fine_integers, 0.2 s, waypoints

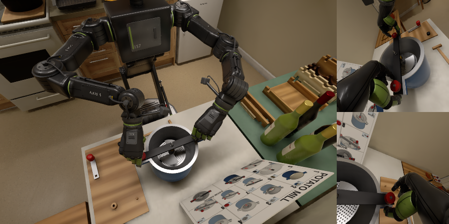R 611 -215 177, 0 1 -100, 89 -45 0, 28, tips 15 17 124, 15 76 125, 7 43 73, -10 40 63, -22 39 57. L 618 31 178, 0 0 -100, -33 94 0, 28, tips 15 -17 124, 16 -76 126, 6 -43 74, -10 -41 64, -22 -40 58. Base. Camera 849 -214 759, -53 24 -81, 41 91 0
61099,-21542,17730,-26740,-16411,-129,2755,1513,1714,12435,1520,7597,12504,652,4341,7319,-997,4046,6350,-2159,3904,5719,61811,3116,17834,5303,-30926,60,2751,1509,-1724,12431,1551,-7643,12552,585,-4306,7355,-987,-4069,6425,-2190,-3995,5767,0,0,0

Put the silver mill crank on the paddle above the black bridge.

61107,-21538,17736,-26740,-16413,-131,2743,1529,1660,12438,1524,7595,12505,653,4373,7366,-996,4039,6588,-2064,3898,5953,61825,3123,17824,5306,-30927,59,2752,1491,-1743,12432,1551,-7712,12548,574,-4314,7381,-989,-4060,6592,-2105,-3934,5929,-1,-3,-3
